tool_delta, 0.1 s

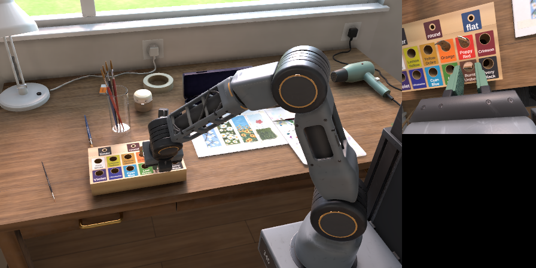R -90 725 825, -12 85 51, 97 -1 25, 25. Base. Camera 794, 2 61 79, 100 -3 0

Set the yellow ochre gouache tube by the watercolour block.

R504500494 B500500500
